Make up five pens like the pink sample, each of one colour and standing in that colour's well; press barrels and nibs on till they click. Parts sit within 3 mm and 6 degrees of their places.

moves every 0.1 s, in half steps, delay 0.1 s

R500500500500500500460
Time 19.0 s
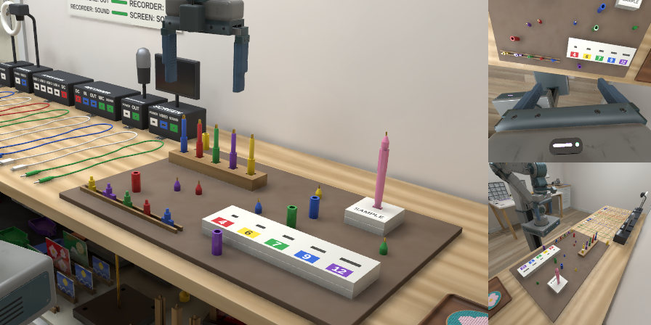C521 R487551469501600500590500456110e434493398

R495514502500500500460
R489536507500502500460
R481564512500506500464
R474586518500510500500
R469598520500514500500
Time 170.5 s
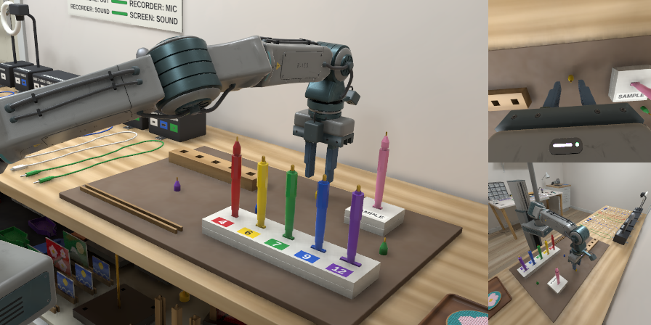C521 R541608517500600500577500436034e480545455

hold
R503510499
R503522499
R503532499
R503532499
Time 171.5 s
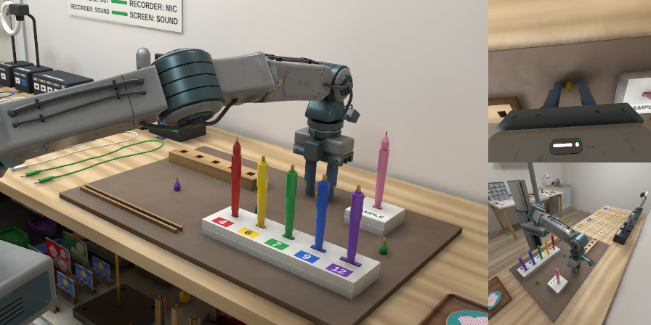C521 R542618517500600500577500436034e481549454

R500502500500500500466
hold
hold
hold
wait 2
R494478493
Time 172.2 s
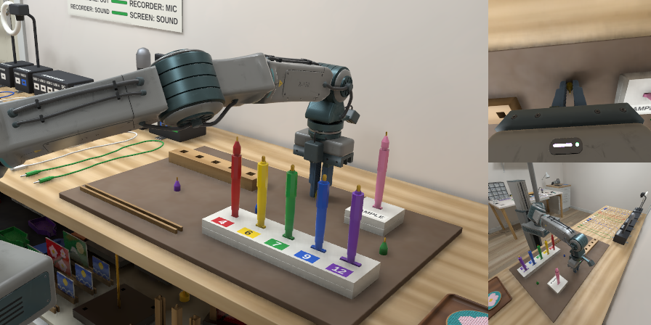C521 R542618517500600500577500436012e481549454

R489456483
R480434467
R471426453
R464424444
R459428438
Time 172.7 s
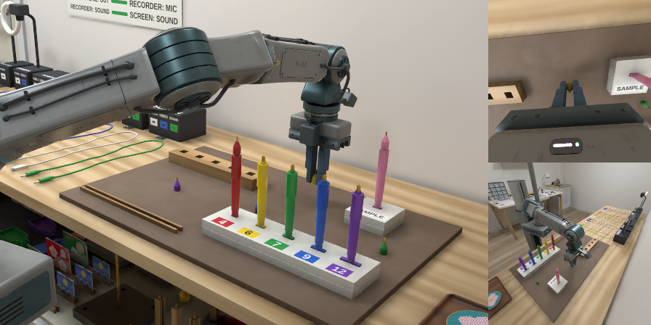C521 R537604509501600500577500436012e479535441

R460432436
R458432435
R458430435
R458432435
R458434435e451440443
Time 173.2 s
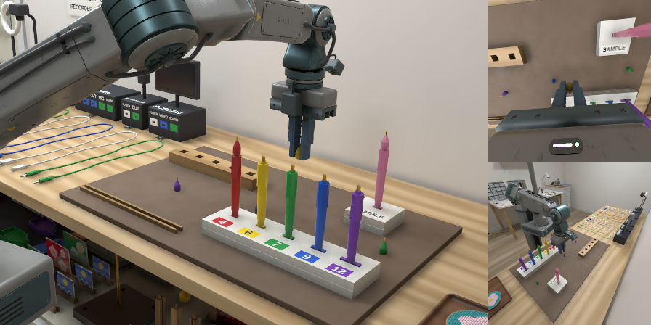C521 R527585492501600500577500436012e470518422

R457438433
R454456429
R455480427
R464500442
R474506460
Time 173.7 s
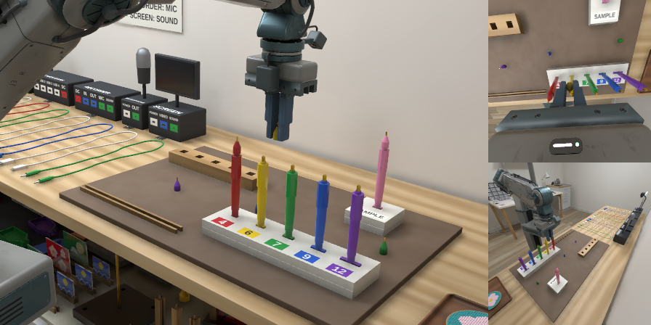C521 R515574474501600500577500436012e456506407

R488506481
R496502494
hold
hold
hold
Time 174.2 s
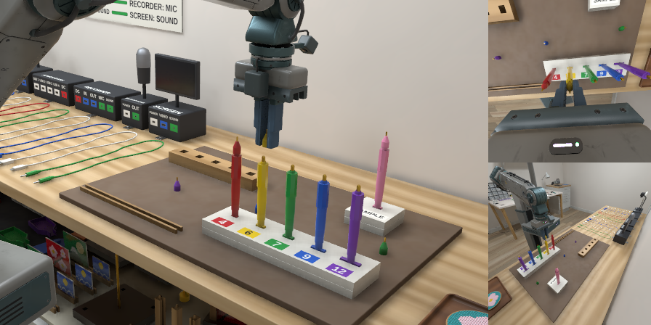C521 R513575470500600500577500436012e455505404

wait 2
R499502497
R497506497
R495508496
R495510496
R497510497
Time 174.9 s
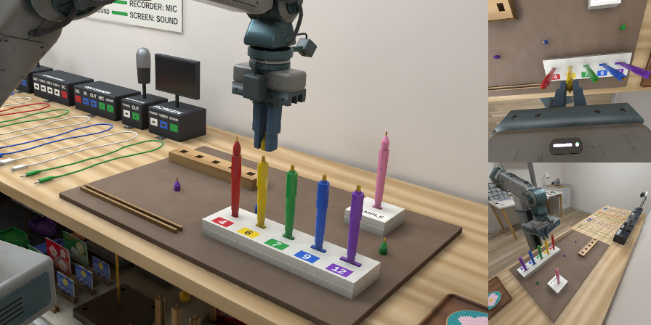C521 R512577470500600500577500436012e454505404

R499510497
R499512497
R498512499
R500512500
R502508501
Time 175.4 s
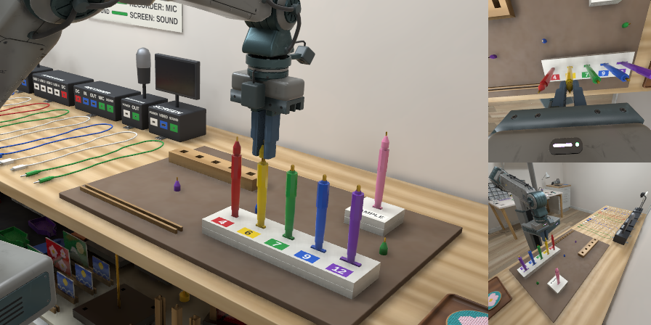C521 R511580469500600500577500436012e455506403

R500504500
hold
hold
hold
R500508500
R500514500
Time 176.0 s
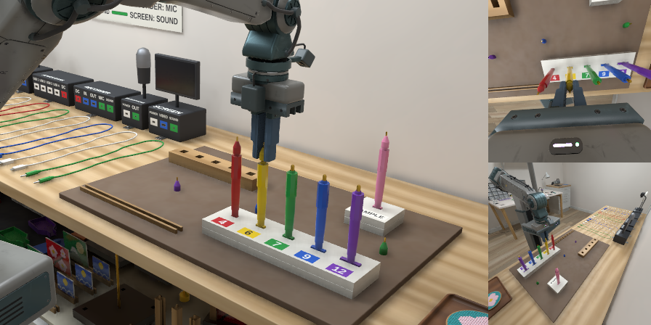C521 R512581469500600500577500436012e455506403

R500516500
R500522500
hold
hold
hold
R501522498
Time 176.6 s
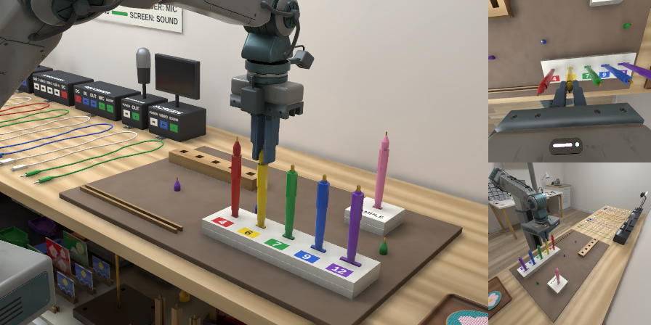C521 R511581469501600500577500436012e455506403

R501524498
R501524498
hold
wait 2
R501514498
R501506498
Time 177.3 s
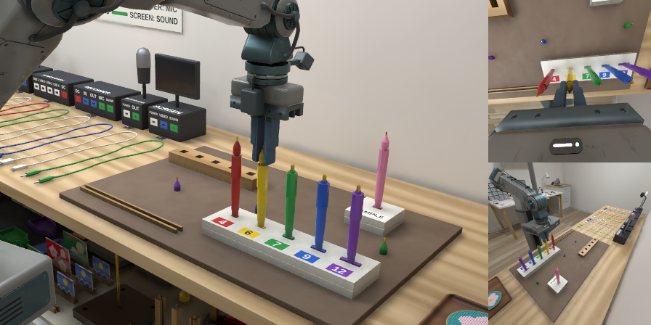C521 R511582469501600500577500436012e455507403

R500504500
R500504500500500500510
R500504500500500500508
hold
hold
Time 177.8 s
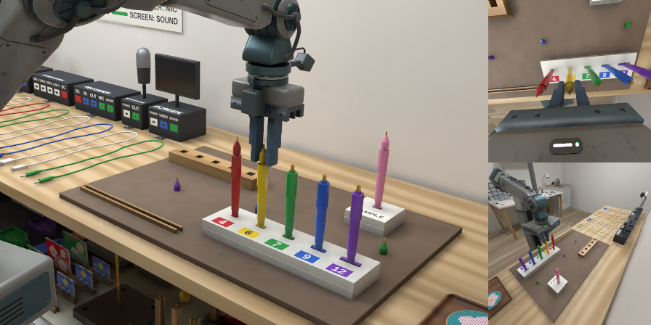C521 R512582469500600500577500436020e455507403

R500496500
R500480500
R500464500
R498468499
R500486500
hold
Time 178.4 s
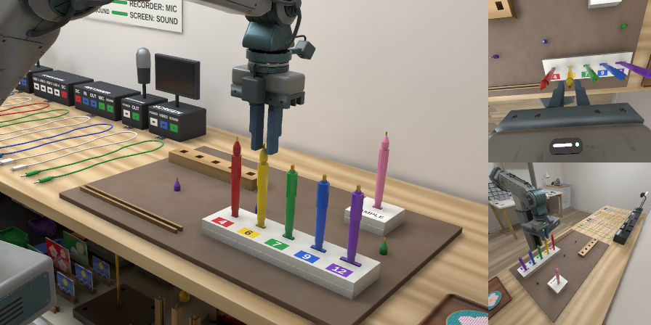C521 R511576469500600500577500436020e454505403

R500500500
R500500500500500500480
hold
hold
hold
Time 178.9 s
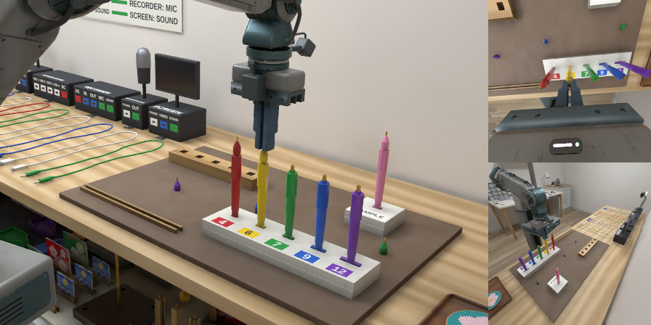C521 R512576469500600500577500436001e454505403

hold
R500512500
R500518500
R500526500
R501530498
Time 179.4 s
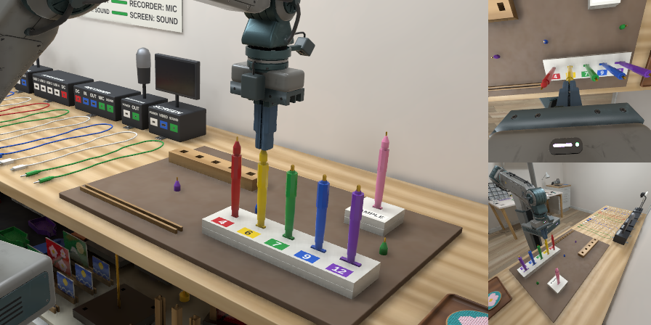C521 R511576470501600501577500436001e454505403

R501530498
hold
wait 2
R501518498
R501510498
R501506498
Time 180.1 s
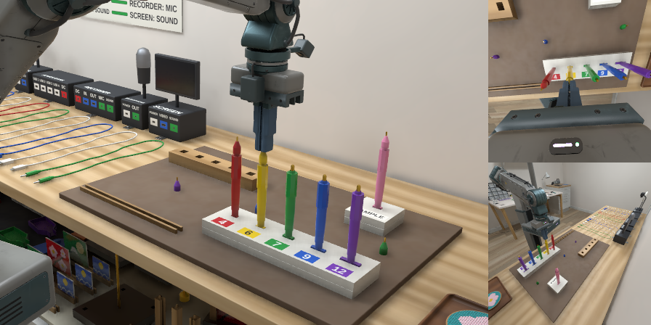C521 R511577469501600500577500436001e454505403

R501504498499500502532
hold
hold
hold
R500496500
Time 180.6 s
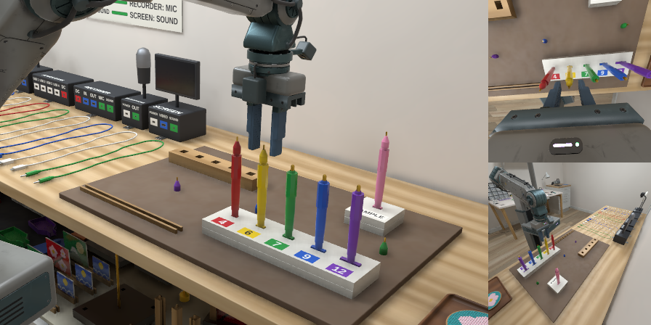C521 R512577469500600500577500436033e454505403

R506476500
R516456497
R547472494500506500500
R581504490500512500500
R594542488500518500500
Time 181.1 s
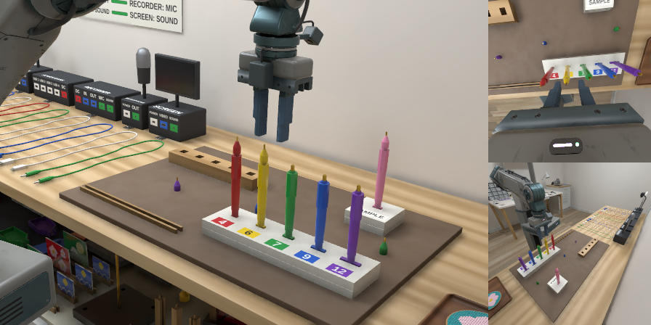C521 R518572468500600500575500434033e458508406

R588564488500520500500
R583576489501522498500
R586578487501522498500
R584578487499522497500
R583578489499522497500
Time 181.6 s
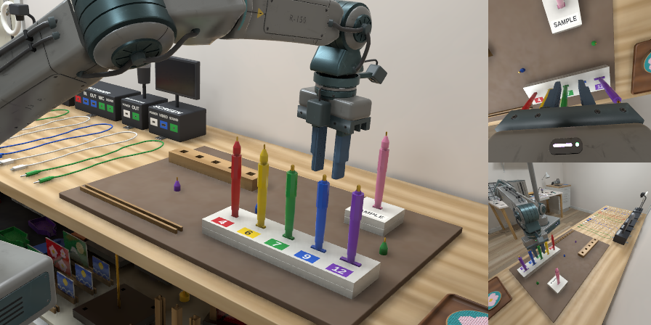C521 R542589465499600500562501421033e473525413

R583576490501518498500
R579572489500514500500
R563558492
R543542495499504497500
R522520498
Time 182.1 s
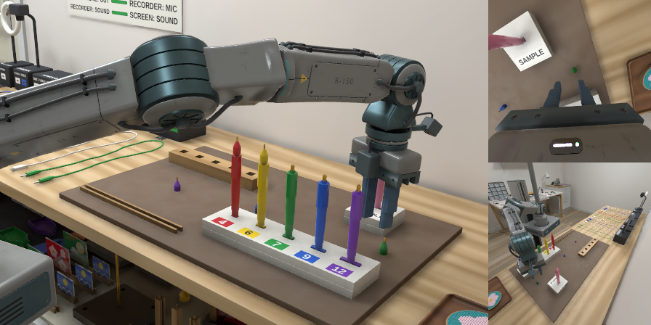C521 R561607462499600500551500414033e482543424

R509506499501500498500
R502500501
hold
R500502500
R503510499
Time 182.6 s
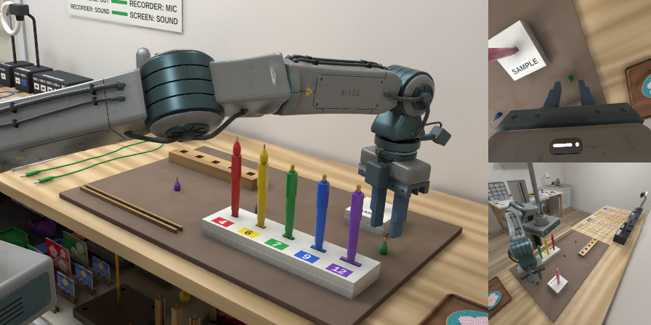C521 R562608462500600500551500414033e483544424

R504522500
R506530500
R504534501
R500530500
R500524500
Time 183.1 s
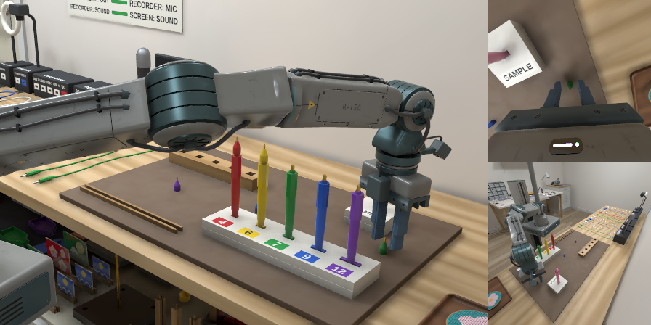C521 R563616462500600500551500414033e484548425

R500514500
R500508500
hold
hold
R499500502500500500467
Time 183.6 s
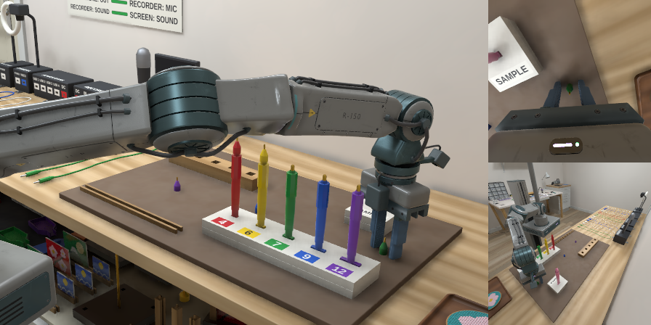C521 R564618462500600500551500414033e484549424

hold
hold
hold
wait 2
R494478500
R485456499
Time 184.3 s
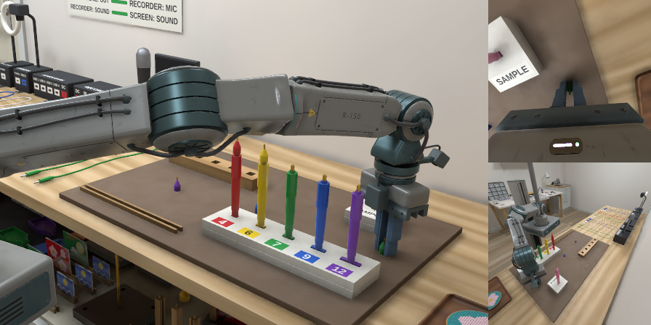C521 R563617462500600500551500414012e484548424

R468432499500496500500
R454420498500492500500
R445414499500488500500
R442414500499484502500
R442416500499480502500
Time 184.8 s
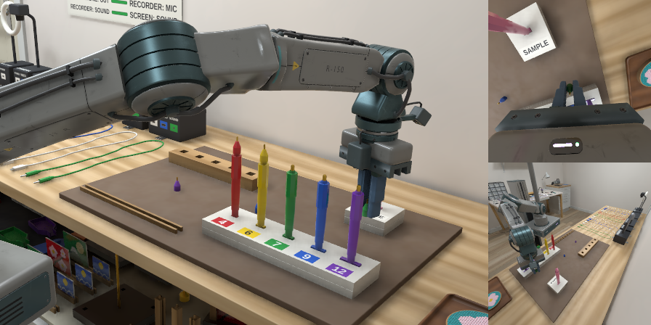C521 R552596462501600500558500419012e477531415

R441416497499480502500e459434474
R439416498502480501500e455434477
R438422500502480501500e455440477
R430444499499478502500
R423468499499478502500
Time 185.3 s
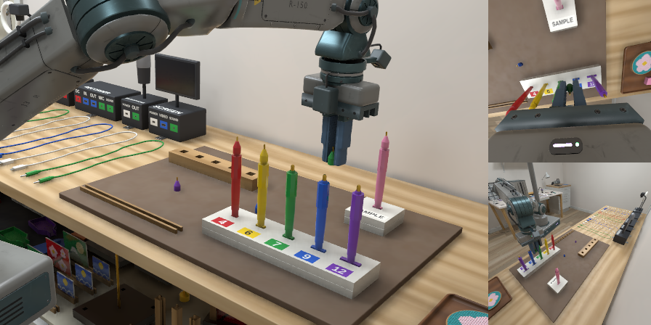C521 R535576462501600500573500431012e465515408

R434492501499486502500
R453504500500494500500
R477508500
hold
hold
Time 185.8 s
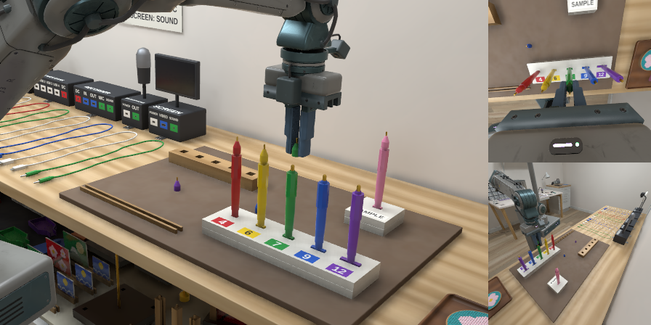C521 R524575462501600500577499436012e458509403

R500500500
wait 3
R499502497
R497504497
R495508496
R495510496
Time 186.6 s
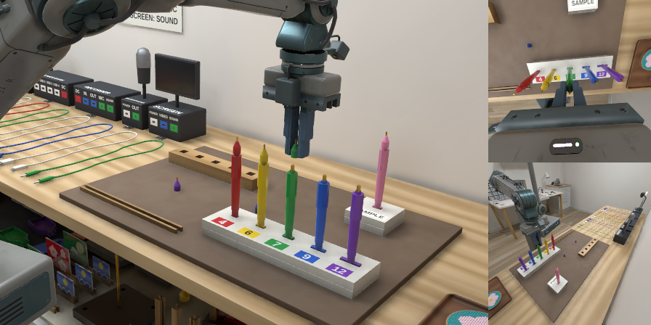C521 R524576461500600500577500436012e458509402

R497510497
R498510499
R500512500
R500512500
R500512500
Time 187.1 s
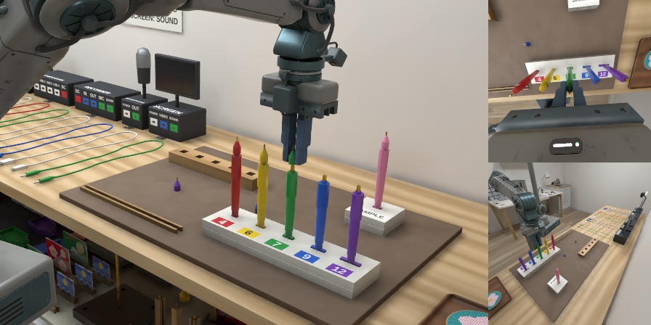C521 R523579461500600500577500436012e458510402

R499508502
hold
hold
R498502499
R500508500
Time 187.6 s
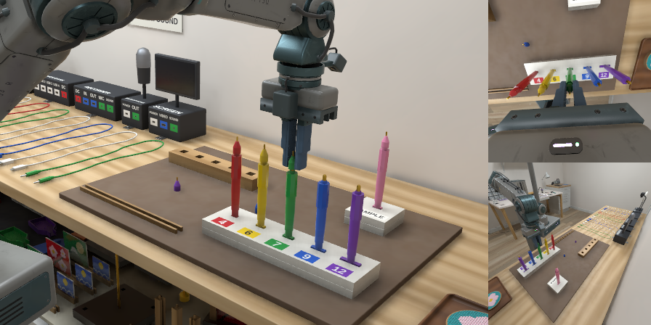C521 R523581461500600500577500436012e458510401

R500512500
R500518500
R500522500
hold
R503522499
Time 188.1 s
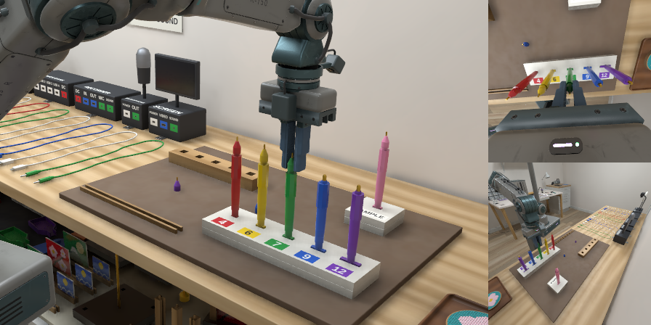C521 R523581461501600500577499436012e459510402

hold
R501520498501500503500
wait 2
R500512500
R500506500
R500504500
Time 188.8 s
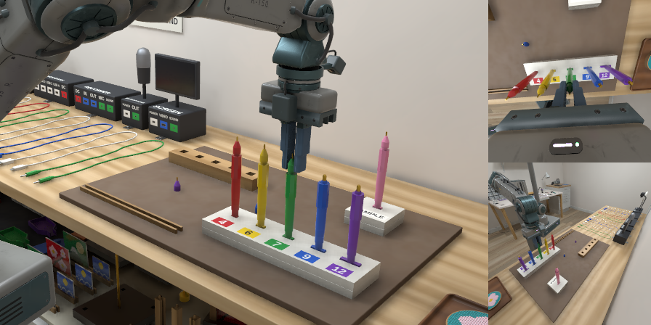C521 R523581461500600500577500436012e459511401

R500504500500500500522
hold
hold
hold
R500496500
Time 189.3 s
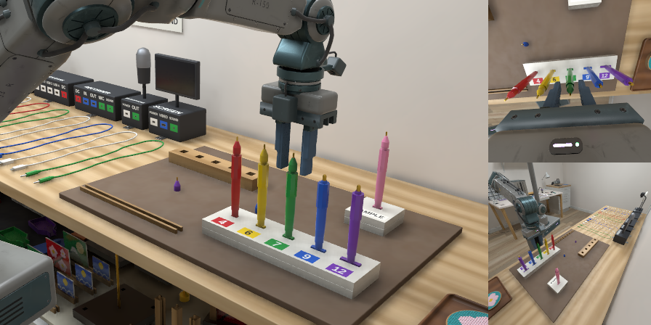C521 R523582461500600500577500436034e459511401

R500478500
R500454500
R498430506
R496422516
R487466540500506500500
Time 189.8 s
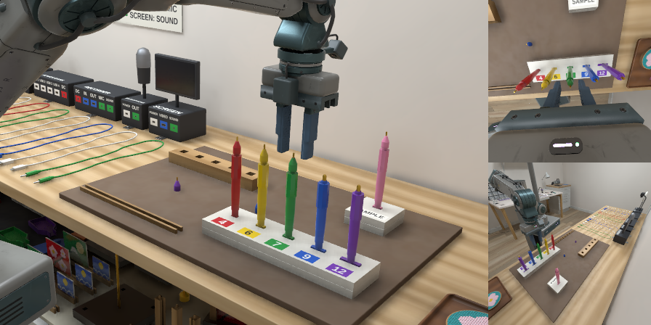C521 R523571461500600500577500436034e456507404

R479524561500514500500
R479564567499520502500
R481576563499520502500
R482580559500522500500
R480580559501522498500
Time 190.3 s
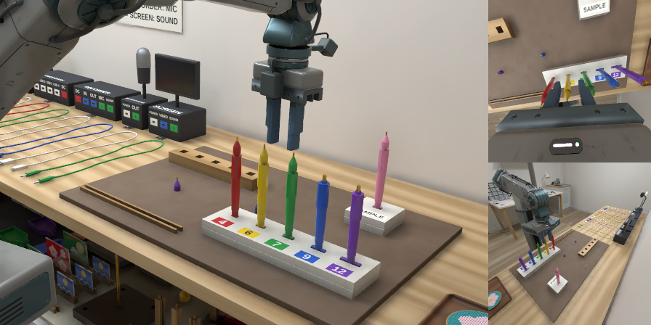C521 R518581477500600500567500426034e461509412

R479578561500522500500
R481578561500520500500
R482576559500518500500
R481570555500514500500
R486554542
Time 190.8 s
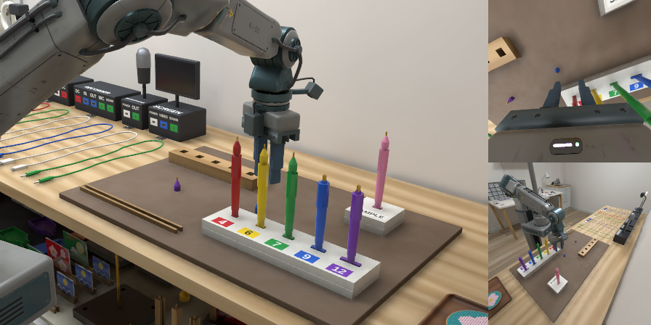C521 R513601492499600499552500415034e468516423

R491538529
R494518515
hold
hold
hold
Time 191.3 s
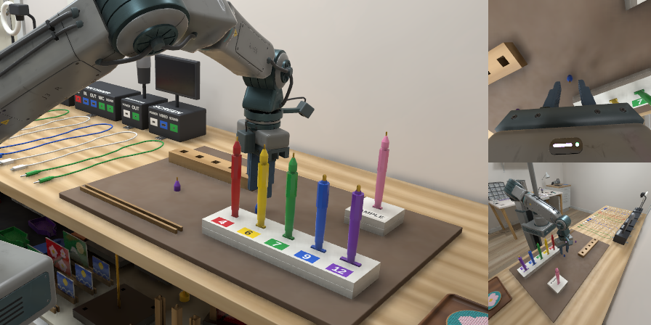C521 R511608498500600500551500414034e470518426

R500512500
R502522501
R502532501
R500532500
R498530499
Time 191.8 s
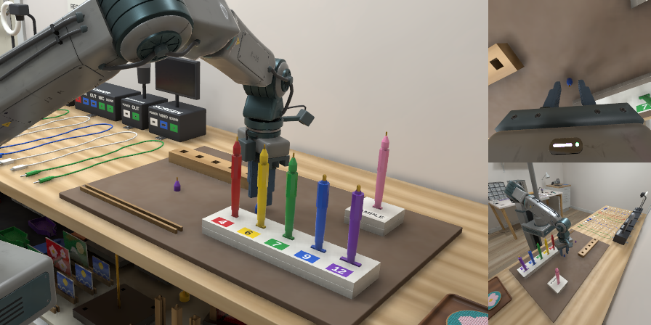C521 R511614498500600500551500414034e472521427

R500524500
R500516500
R500508500
hold
hold
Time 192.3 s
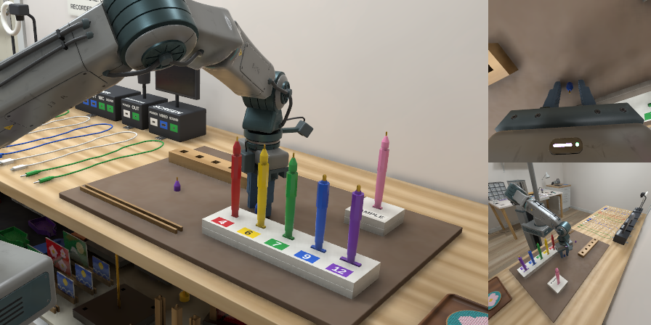C521 R511618498500600500551500414034e473523427

R500500500501500498466
hold
hold
hold
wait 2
R502480494
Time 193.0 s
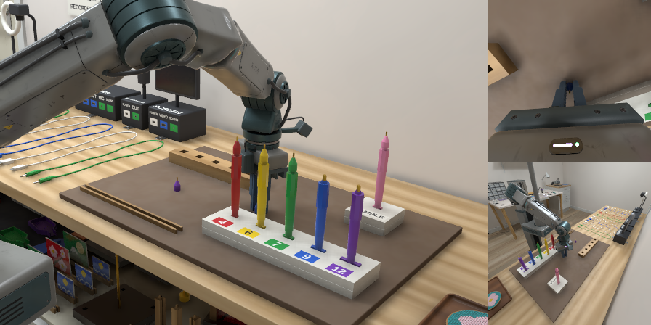C521 R511618498500600500551500414012e473522427

R507458488
R512434473500498500500
R519422462499496502500
R526422448499492502500
R530428438500488500500
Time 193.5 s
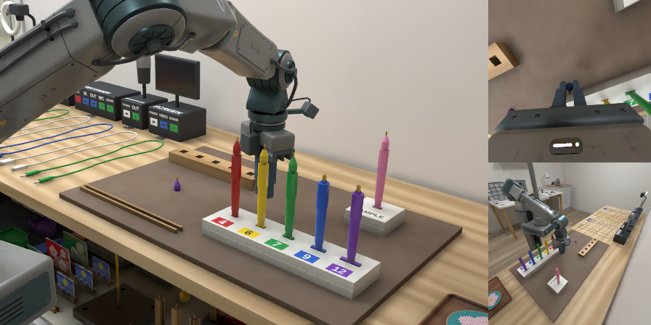C521 R515603492500600500553500415012e468516420

R532434433500484500500
R534434434500482500500
R534434434500480500500
R534434434500480500500
R534436432500480500500
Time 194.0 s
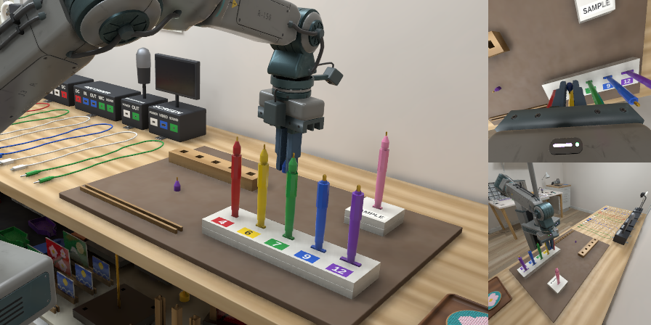C521 R523585474500600500566500425012e463512409

R534442432499480502500
R536458428499482502500
R538480427498486499500
R531498439498492499500
R520508458500496500500
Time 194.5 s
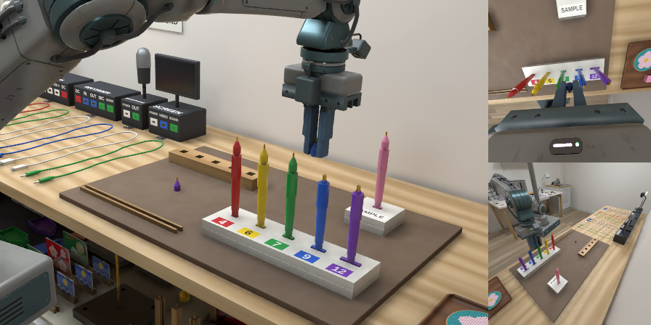C521 R533574455500600500577500436012e462514402

R510508480
R504502495
hold
hold
hold
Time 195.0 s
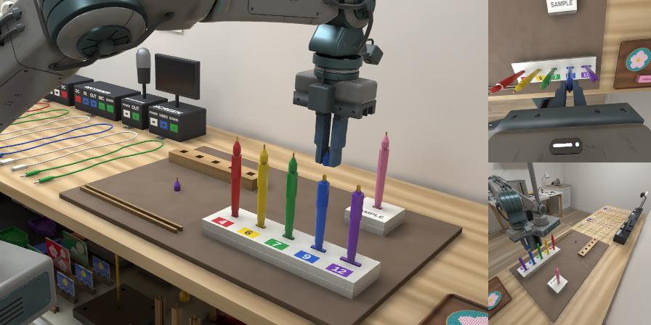C521 R535575452500600500577500436012e462515401

R500500500
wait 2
R498502499
R497506497
R496508494e494492498
R496510494e494494498
R497510497
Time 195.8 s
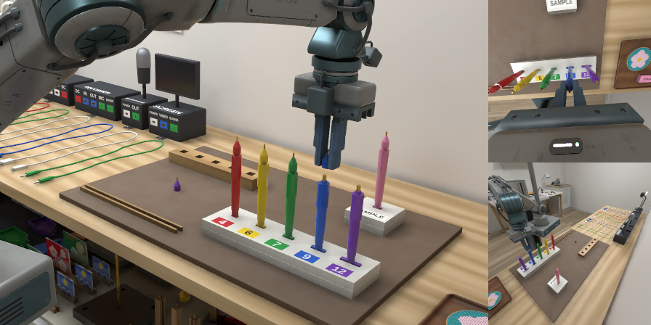C521 R534577451500600500577500436012e461514401

R498512499
R500512500
R500512500
R500510500
R500508500
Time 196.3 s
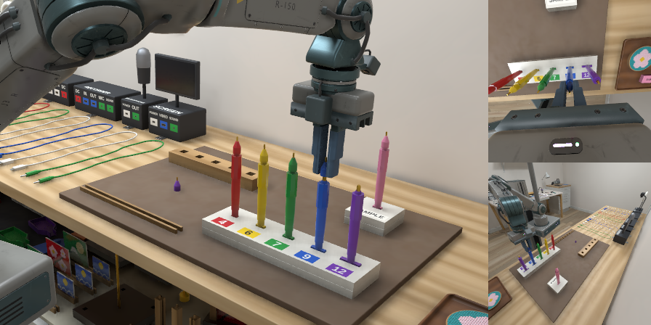C521 R534580450500600500577500436012e462515400

hold
hold
hold
R500506500
R500514500
R500518500
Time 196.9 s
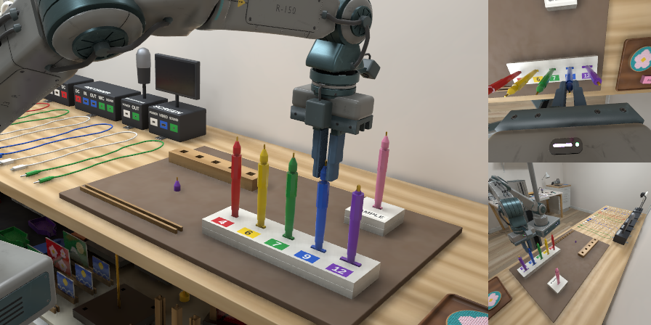C521 R534581450500600500577500436012e462515400

R500522500
hold
hold
R500514500
R501508498
R501506498
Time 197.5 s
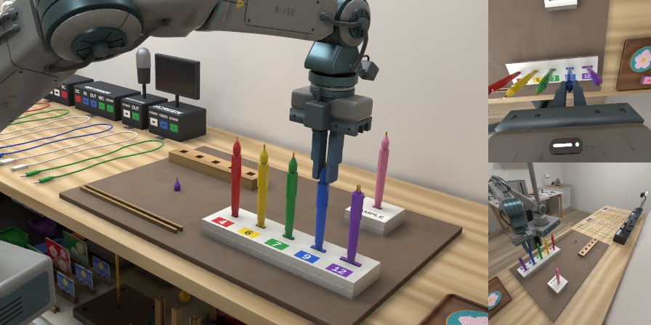C521 R534581451500600500577500436012e462515400

R500506500500500500522
hold
hold
hold
R500494500
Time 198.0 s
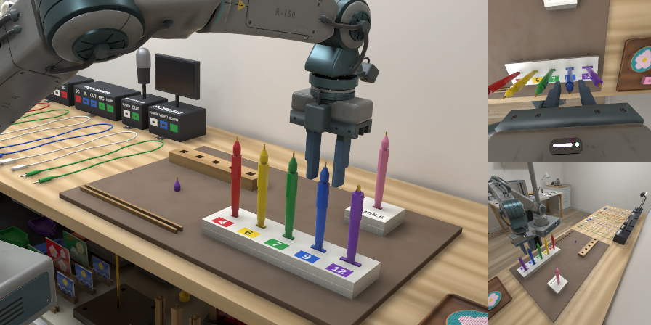C521 R534582450500600500577500436034e462515400

R500476500
R497454501
R493428508
R485418518
R463448542
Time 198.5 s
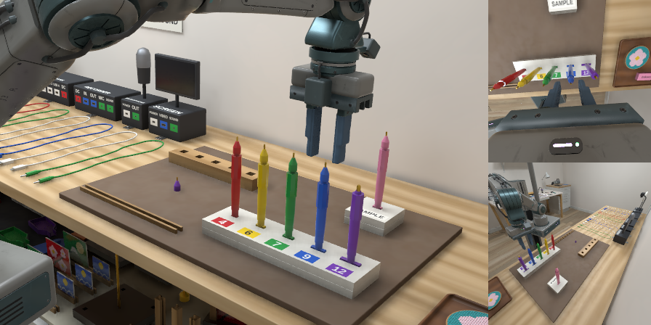C521 R533569452500600500577500436034e459511402

R442488564
R431514575
R431524575
R431528575
R433530575
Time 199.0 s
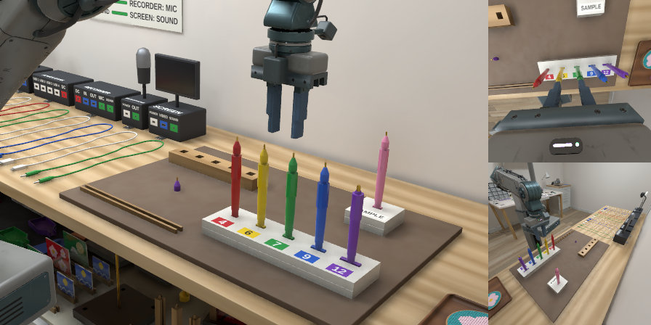C521 R516571471500600500577500436034e455505407

R435536572
R438544569
R441548567
R441550567
R441552567
